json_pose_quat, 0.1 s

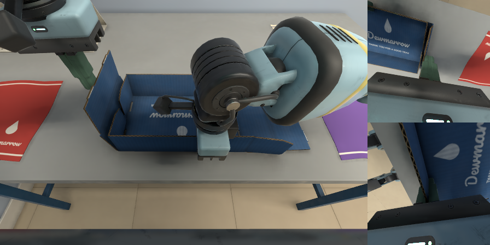R 392 -47 15, 1 0 -100, 100 0 1, 2. L 465 173 151, 0 -4 -100, 0 100 -4, 0. Base. Head 0 56. Camera 229 0 366, 56 0 -83, 0 -100 0
{"right": {"position": [0.392, -0.047, 0.015], "rotation": [0.004, 0.708, 0.706, 0.002], "gripper": 0.002}, "left": {"position": [0.465, 0.173, 0.151], "rotation": [0.002, -0.001, 1.000, -0.020], "gripper": 0.000}, "base": [0.000, 0.000, 0.000], "head": [0.000, 0.979]}

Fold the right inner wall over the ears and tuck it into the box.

{"right": {"position": [0.392, -0.048, 0.013], "rotation": [0.000, 0.707, 0.707, 0.002], "gripper": 0.000}, "left": {"position": [0.465, 0.168, 0.150], "rotation": [0.002, -0.001, 1.000, -0.003]}}
